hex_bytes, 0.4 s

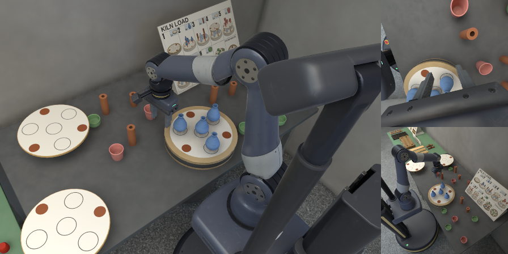R -43 809 731, 0 100 0, -76 0 65, 54. Base. Camera 974, 5 75 65, 100 -7 0

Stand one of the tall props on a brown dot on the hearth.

A4CB8693780E7F5A67830800800800
